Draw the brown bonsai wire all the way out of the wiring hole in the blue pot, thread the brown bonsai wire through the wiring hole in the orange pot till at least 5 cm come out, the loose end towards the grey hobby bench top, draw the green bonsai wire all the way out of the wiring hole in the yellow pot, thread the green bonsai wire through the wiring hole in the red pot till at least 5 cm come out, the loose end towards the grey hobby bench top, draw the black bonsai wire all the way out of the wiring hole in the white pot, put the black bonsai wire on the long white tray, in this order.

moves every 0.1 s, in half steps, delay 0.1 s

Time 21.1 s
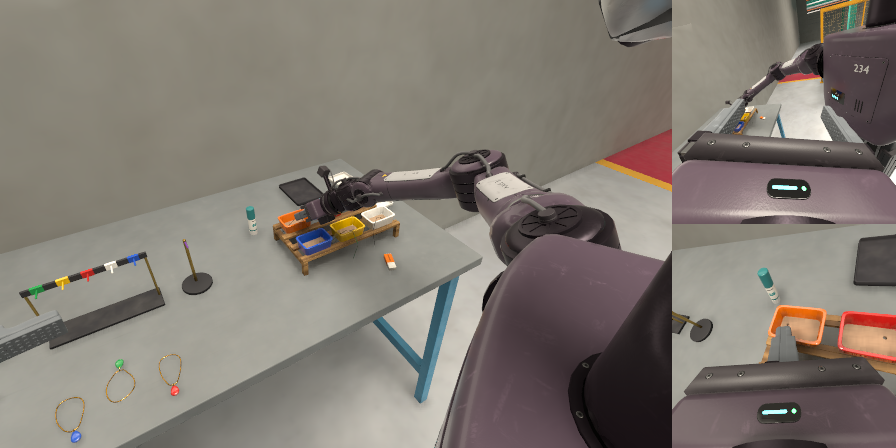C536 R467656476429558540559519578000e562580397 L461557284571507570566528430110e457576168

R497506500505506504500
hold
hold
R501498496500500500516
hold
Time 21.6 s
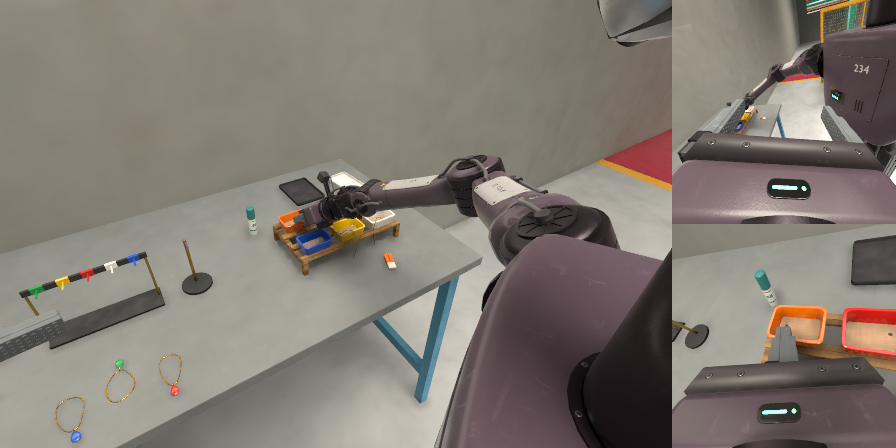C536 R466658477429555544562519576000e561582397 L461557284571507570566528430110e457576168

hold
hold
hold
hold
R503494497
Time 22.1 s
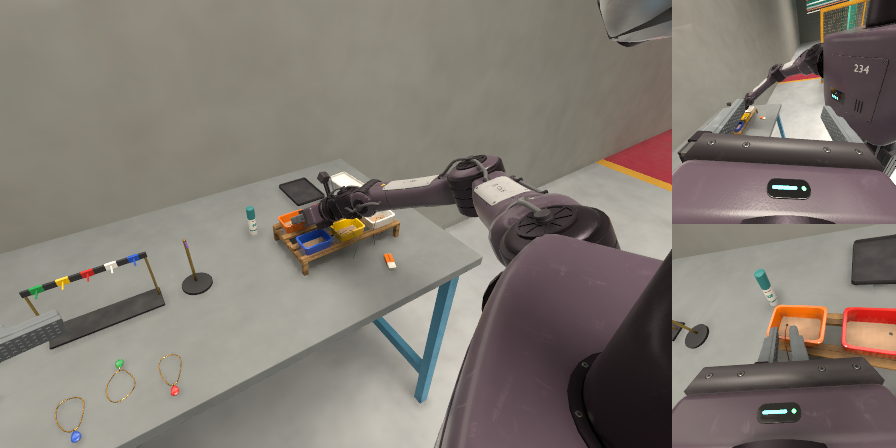C536 R466658477429555543562519576016e561582397 L461557284571507570566528430110e457576168

R505482494
R512470492500500500508
R527456486503504500500
R544448479505508497500
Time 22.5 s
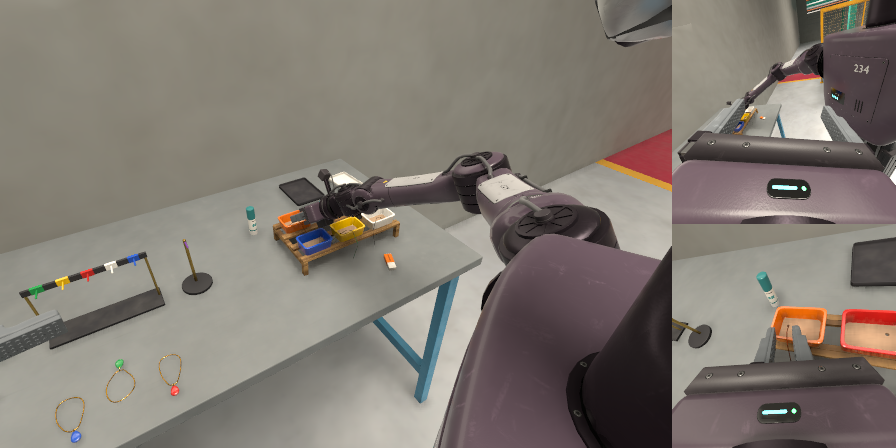C536 R467655476429555543562519576024e564580397 L460557285571507570566528430110e457576168

R564456473508510496500
R578472469509512495500
R588488466509512495500
R589498468509512495500
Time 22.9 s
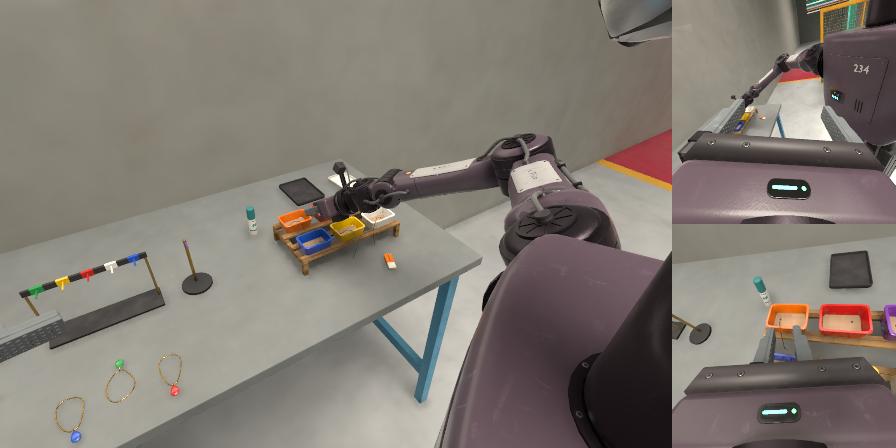C536 R480647471434555552568513572024e580571395 L461557284571507570566528430110e457576168

R590504470511512493500
R584508471511512493500
R568524481509510495500
R546538492507508498500
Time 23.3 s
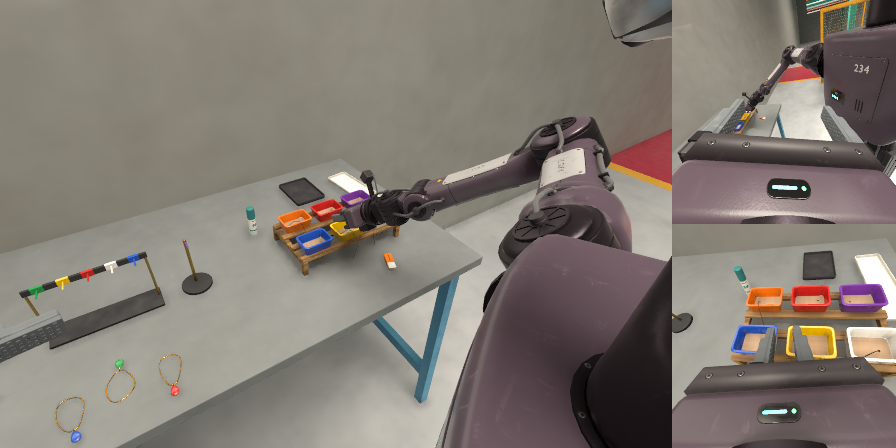C536 R500647464442553562575504566024e592563391 L461557284571507570566528430110e457576168

R520540501504506498500
R503532505
R499516504
hold
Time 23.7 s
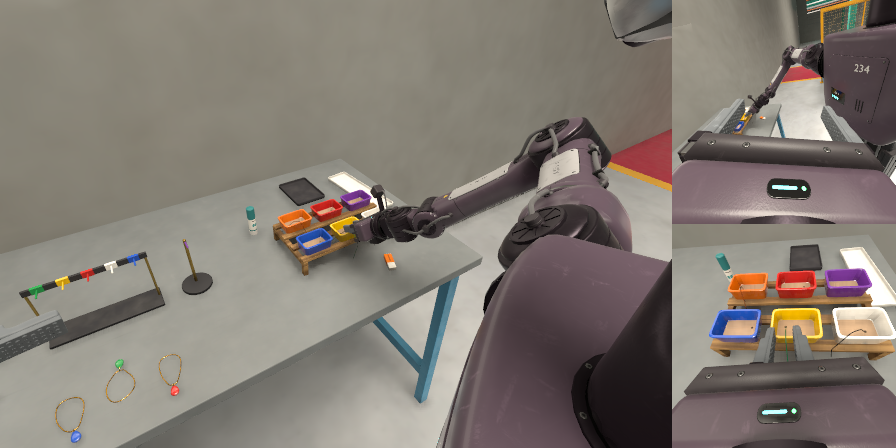C536 R506655465446552566578500563024e590565392 L460557284571507570566528430110e457576169

hold
hold
R500502500500500500490
R496508505
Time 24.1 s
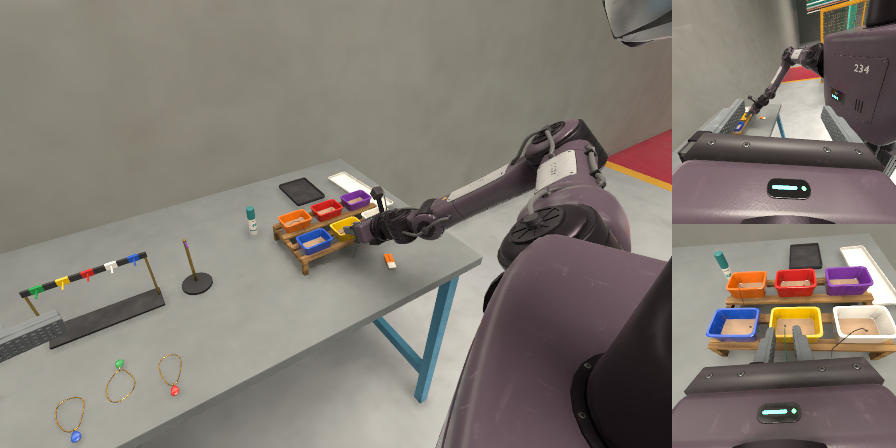C536 R506656465446552566578500563024e590565392 L461557284571507570566528430110e457576168

R495510503
R497508503
R500504500
hold
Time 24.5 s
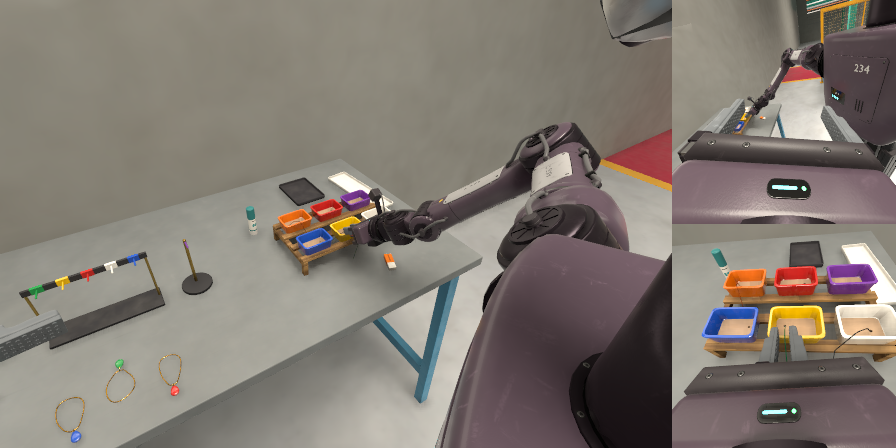C536 R505658466446552566578500563014e588567393 L460557285571507570566528430110e457576169

hold
R501498498500500500486
hold
hold
hold
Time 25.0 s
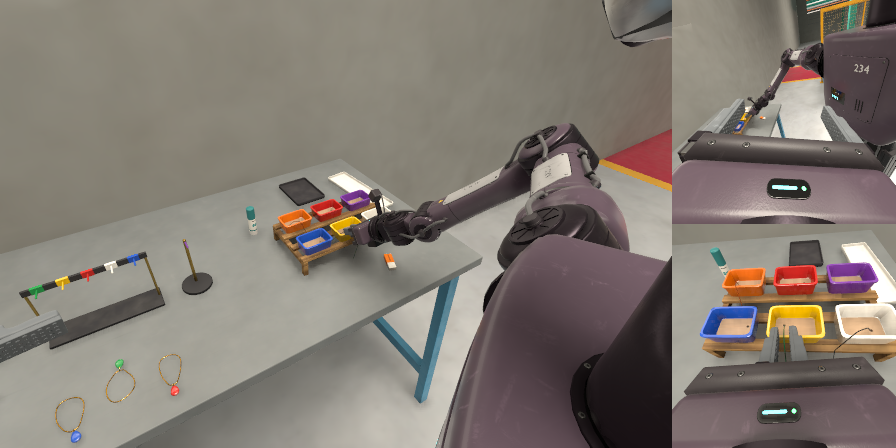C536 R505659466446552566578501563014e588567393 L461557284571507570566528430110e457576168

hold
hold
R501494496
R508484491497500497500
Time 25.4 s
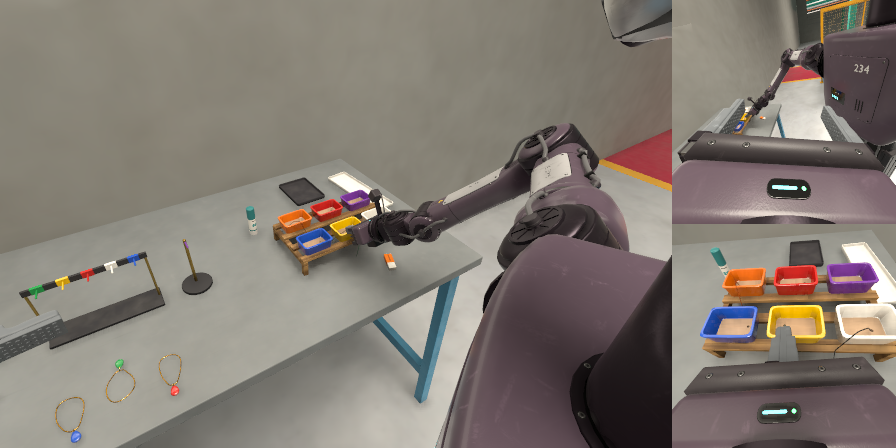C536 R505659466446552566578501563000e588567393 L461557284571507570566528430110e457576168

R512472486494500495500
R515460482492500494500
R515452479491500492500
R514448480489500491500
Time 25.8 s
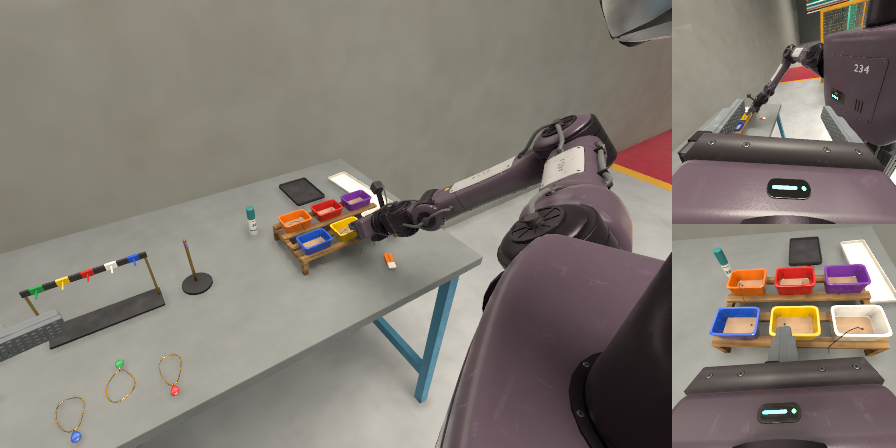C536 R507653463448557563578501563000e592562391 L461557284571507570566528430110e457576168

R513450482489500491500
R513448482492500491500e525480482
R513446482494502492500e527486481
R506442484495510496500
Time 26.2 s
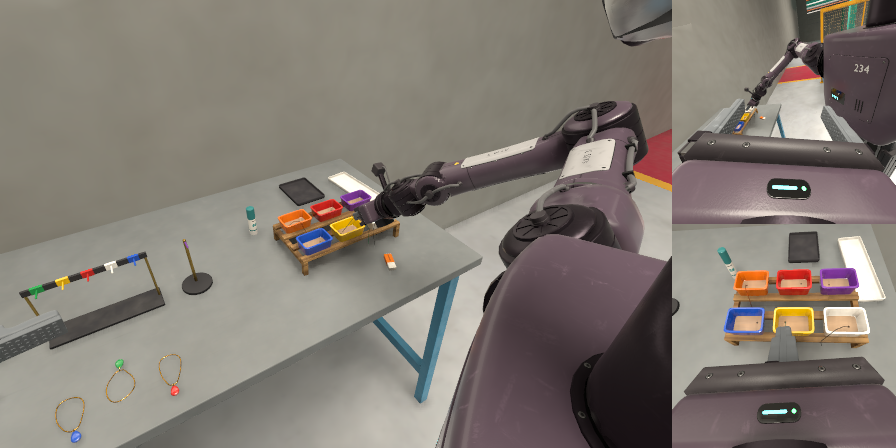C536 R510641460453565559578500563000e598556386 L461557284571507570566528430110e457576168

R496442489497520500500
R481456510497530500500
R466474532497534497500
R457486545497536497500
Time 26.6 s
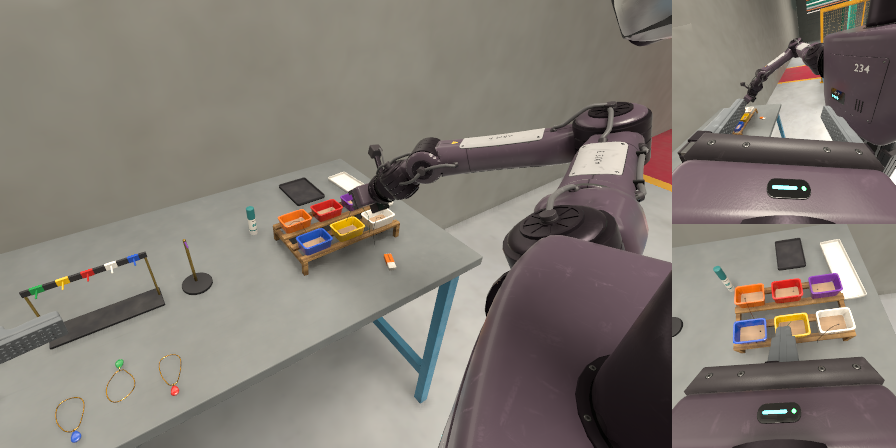C536 R508631460464567565587501548000e600556385 L461557284571507570566528430110e457576169

R455494551496536499500
R458496551497536500500
R458496551498536499500
R458502551497536497500
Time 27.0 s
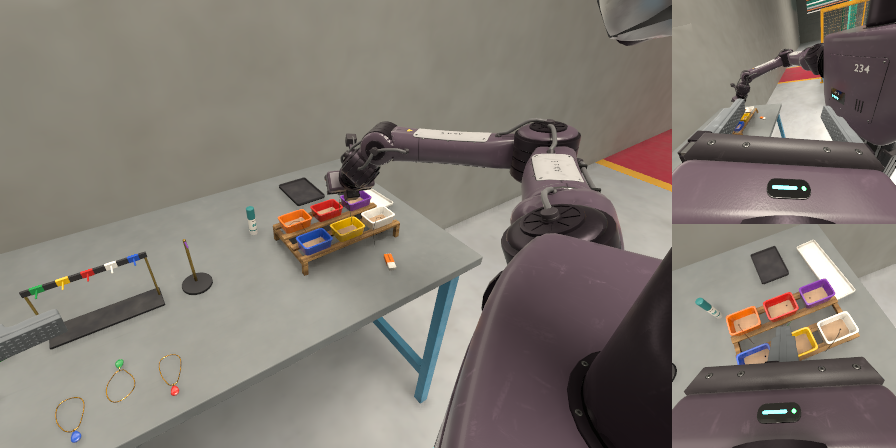C536 R498630472483569570597501523000e583566395 L460557285571507570566528430110e457576169

R460510548497536497500
R471518538498530499500
R483522527500522500500
R495522519500512500500
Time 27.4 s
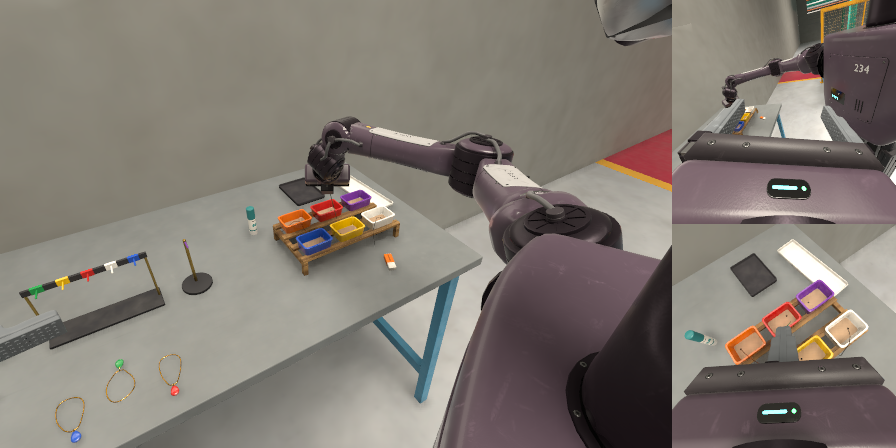C536 R490633482501571570600500499000e560574398 L460557285571507570566528430110e457576168

R500520513e470504498
R503512505
hold
hold
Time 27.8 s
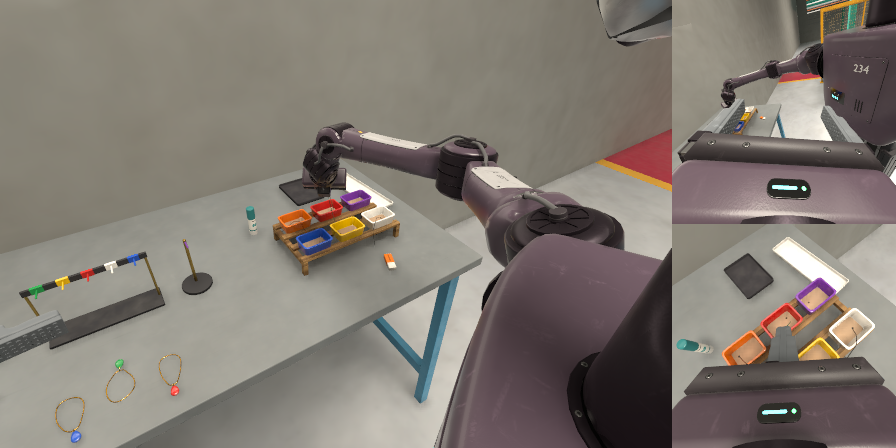C536 R489637485503571570600500496000e554576398 L461557284571507570566528430110e458576168

R500498497
hold
R497500500
R495502503
R493502505
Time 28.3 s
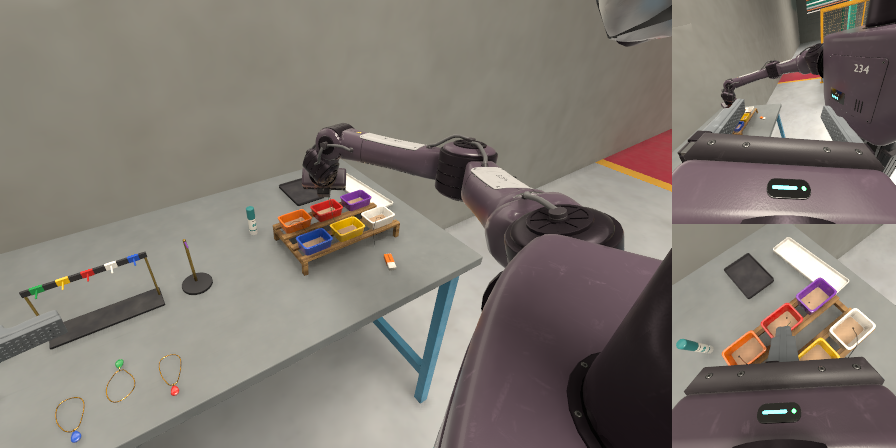C536 R489637485503571570600500496000e554576398 L461557284571507570566528430110e457576168

R492500506
R492502506
R493502505
R496504505
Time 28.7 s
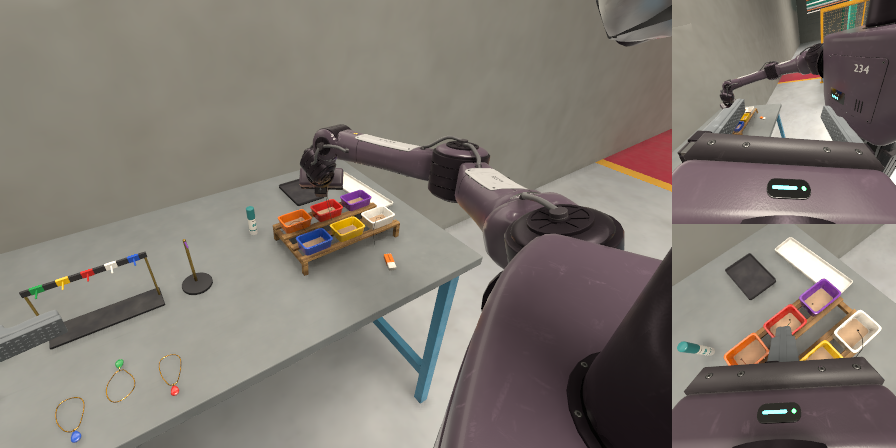C536 R487638487503571570600500496000e550576398 L460557284571507570566528430110e457576168

R501506506
R502508504
R503510503
R503510503
